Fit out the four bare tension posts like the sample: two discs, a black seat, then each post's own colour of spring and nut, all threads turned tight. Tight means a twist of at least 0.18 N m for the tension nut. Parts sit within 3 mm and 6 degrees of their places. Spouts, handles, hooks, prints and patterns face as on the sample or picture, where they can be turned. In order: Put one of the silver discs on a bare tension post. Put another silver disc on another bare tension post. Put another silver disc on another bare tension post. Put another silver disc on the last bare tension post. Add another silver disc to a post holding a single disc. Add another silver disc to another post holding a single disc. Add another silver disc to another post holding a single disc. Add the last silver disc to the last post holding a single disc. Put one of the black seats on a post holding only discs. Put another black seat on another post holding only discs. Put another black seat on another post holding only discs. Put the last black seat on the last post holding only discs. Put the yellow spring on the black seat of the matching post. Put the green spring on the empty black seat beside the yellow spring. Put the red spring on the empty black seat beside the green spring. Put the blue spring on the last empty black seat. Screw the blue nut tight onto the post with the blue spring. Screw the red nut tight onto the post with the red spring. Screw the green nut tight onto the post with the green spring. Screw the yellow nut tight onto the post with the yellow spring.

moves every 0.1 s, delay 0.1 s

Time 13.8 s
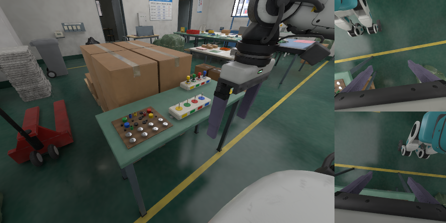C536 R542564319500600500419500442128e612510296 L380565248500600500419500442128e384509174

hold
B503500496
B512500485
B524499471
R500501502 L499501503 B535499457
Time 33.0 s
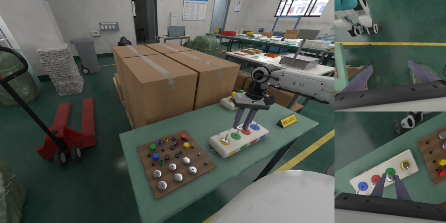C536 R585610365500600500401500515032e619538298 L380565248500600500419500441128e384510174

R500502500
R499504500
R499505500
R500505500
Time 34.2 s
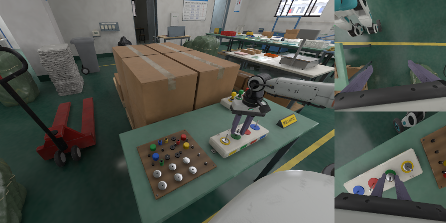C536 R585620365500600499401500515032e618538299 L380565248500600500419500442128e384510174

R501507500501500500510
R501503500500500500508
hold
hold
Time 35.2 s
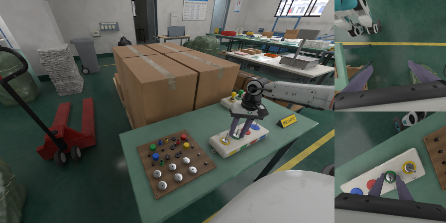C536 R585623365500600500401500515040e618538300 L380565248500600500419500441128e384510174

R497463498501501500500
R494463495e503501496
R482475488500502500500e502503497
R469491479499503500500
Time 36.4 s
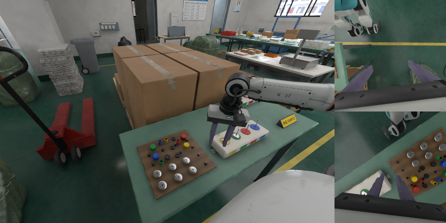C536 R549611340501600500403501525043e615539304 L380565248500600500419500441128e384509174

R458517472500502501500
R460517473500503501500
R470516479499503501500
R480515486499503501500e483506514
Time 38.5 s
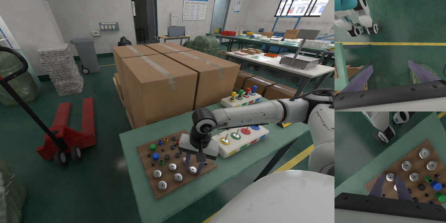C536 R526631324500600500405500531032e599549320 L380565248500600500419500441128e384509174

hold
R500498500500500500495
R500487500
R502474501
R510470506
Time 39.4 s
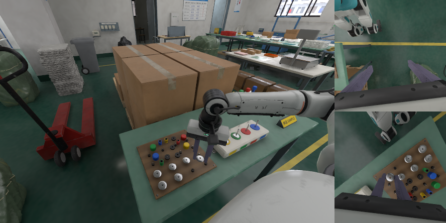C536 R534616329500600500405500531032e608543313 L380565248500600500419500442128e384509174

R542485528
R543485528
R543486528
R544490528
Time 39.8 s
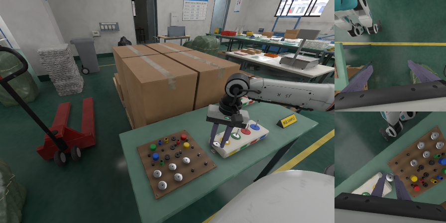C536 R553609342500600500405500531032e617539302 L380565248500600500419500441128e384509174

R544495528e508500488
R544498528
R545499529
R545500529
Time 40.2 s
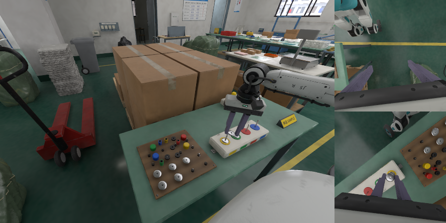C536 R572606354499600499405500531032e620538296 L380565248500600500419500441128e384510174

R544500529
R544501529
R541502527
R531507520
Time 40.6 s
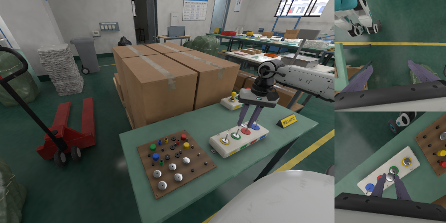C536 R592606367499600499405500531032e619538298 L380565248500600500419500441128e384510174

R519511513
R508508507
R502503502
hold
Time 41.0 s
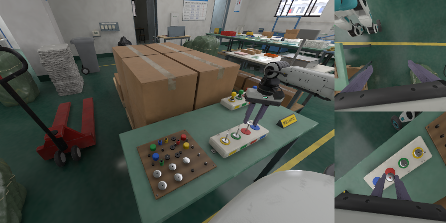C536 R602609374500600500405500531032e617538300 L380565248500600500419500441128e384510174

hold
hold
R500501499
R500502499
R500504500
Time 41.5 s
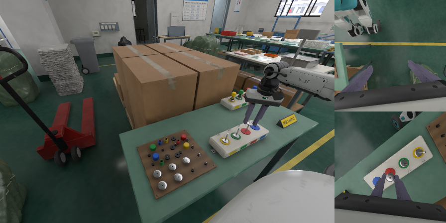C536 R602610374500600500405500531032e617538300 L380565248500600500419500441128e384510174

R500504500
R500504500
R500504500
R499503500
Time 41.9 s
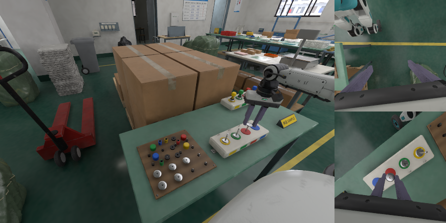C536 R602612373500600500405500531032e617538300 L380565248500600500419500441128e384509174

hold
hold
hold
R500509500
R501518500
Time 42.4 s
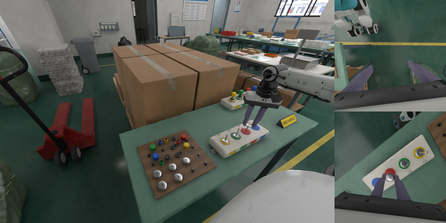C536 R602612373500600500405500531032e617538300 L380565248500600500419500441128e384510174

R501521500
R500519500
R500514500
R500507500500500500510
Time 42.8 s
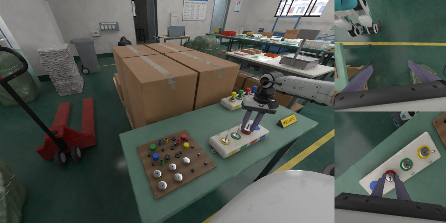C536 R602621373500600500405500531032e617539301 L380565248500600500419500442128e384510174

R500502500500500500509
hold
R500500500
hold
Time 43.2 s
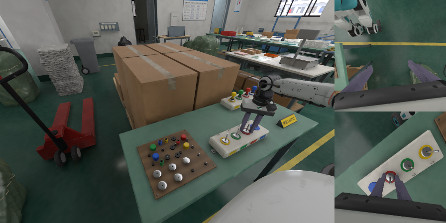C536 R602623374500600500405500531042e616539302 L380565248500600500419500441128e384510174

hold
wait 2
R500487500
R500472500500500500503
R498463499
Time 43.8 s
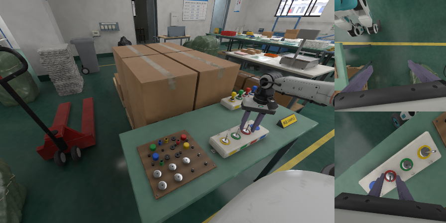C536 R602619373500600500405500531041e617539301 L380565248500600500419500441128e384510174

R494462497
R480474491e504501495
R466490484e503502495
R457499480
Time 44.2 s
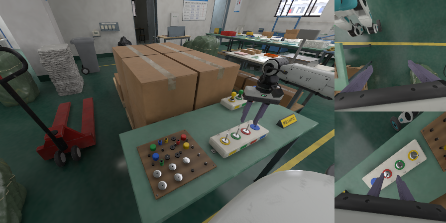C536 R595605371500600500405500531044e618538299 L380565248500600500419500441128e384509174

R454502478
R452502478
R451501478
R452501477
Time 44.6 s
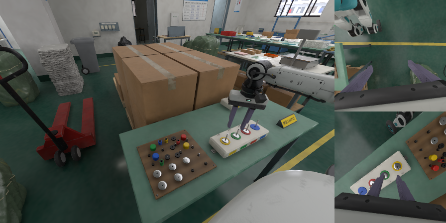C536 R575606361501600500405501531044e618538299 L380565248500600500419500441128e384509174

R453503477
R452506478
R453508479
R453511479
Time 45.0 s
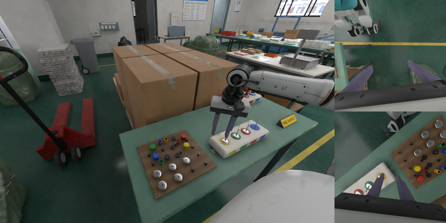C536 R554608351501600500405501531044e615539304 L380565248500600500419500441128e384509174

R453512478
R454512478
R454512478e474507526
R454513479e469508526
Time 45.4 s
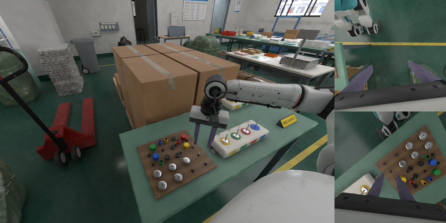C536 R533613341501600500405501531044e606544315 L380565248500600500419500441128e384509174

R453511479
R453512478
R456513479
R466514484
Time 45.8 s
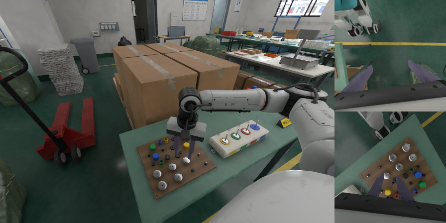C536 R513618331501600500405501531044e590549326 L380565248500600500419500441128e384510174

R478513490
R489508495
hold
hold
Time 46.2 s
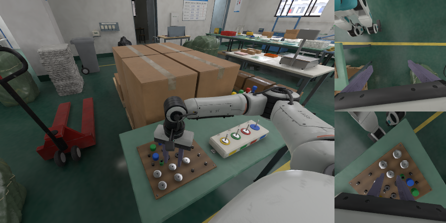C536 R504623327501600500405501531044e579553331 L380565248500600500419500442128e384510174

hold
R500512500
R500522500
R500520501
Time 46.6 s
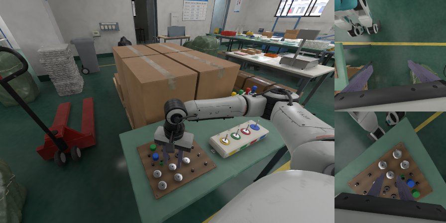C536 R504627327500600500405500531044e579554330 L380565248500600500419500441128e384510174

R500512501
hold
R500501500
R500500500
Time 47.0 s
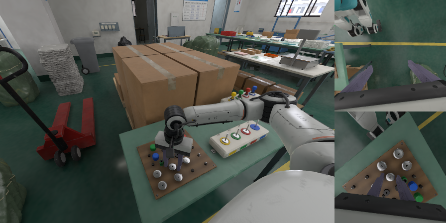C536 R504631327500600500405500531044e579556330 L380565248500600500419500441128e384510174

hold
R500500500500500500485
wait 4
R500500500500500500495
R500498500
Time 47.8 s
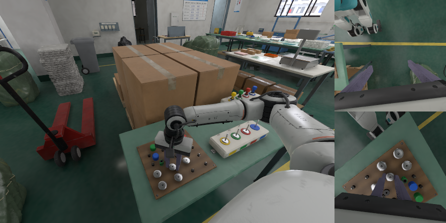C536 R504631327500600500405500531032e579556330 L380565248500600500419500441128e384510174

R500486500
R502474501
R511471505500501500500
R522474510500502500500
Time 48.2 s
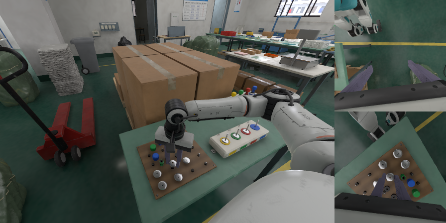C536 R505623327500600500405500531032e580554330 L380565248500600500419500441128e384510174

R534480515500502500500
R543486520500503499500
R546488522
R547489522500502500500
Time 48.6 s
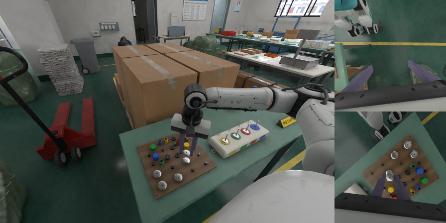C536 R521615335500600500406500534032e593548324 L380565248500600500419500442128e384510174

R547489522500503500500
R547489522500503499500
R547489522500502499500
R547489522500502500500
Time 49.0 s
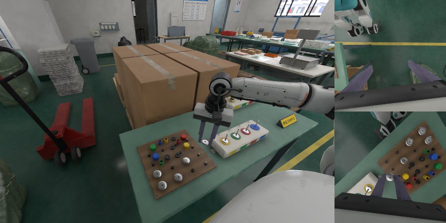C536 R542610345500600500407500538032e608542312 L380565248500600500419500441128e384510174

R547491522500503500500
R547493522500503499500
R547496523500502499500e511497485
R548499523501502499500e508500489
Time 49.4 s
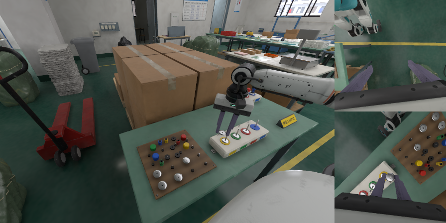C536 R563606355499600499409500541032e616539303 L380565248500600500419500441128e384510174

R548500523501502499500
R548500522500502499500
R548501522500503499500
R547500523501503499500
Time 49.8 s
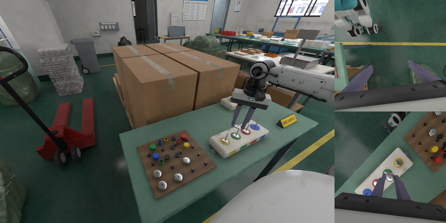C536 R584606365500600499410500544032e618538299 L380565248500600500419500441128e384510174

R547500523501502499500
R548500523501502499500
R548500523501503499500
R544502522
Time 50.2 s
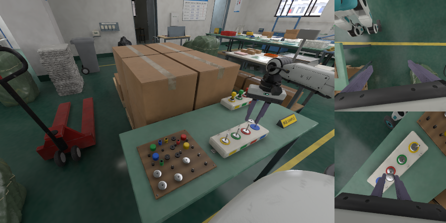C536 R606606376500600500412500548032e617538301 L380565248500600500419500441128e384509174

R533507516500502499500
R521511510500502499500
R510508506501502499500
hold
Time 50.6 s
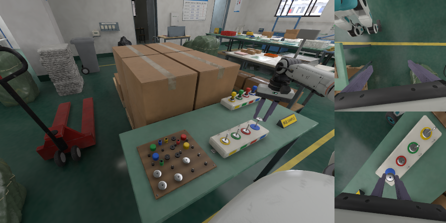C536 R618609382500600499414500550032e613540307 L380565248500600500419500441128e384509174

hold
hold
hold
R499502500
R499505500
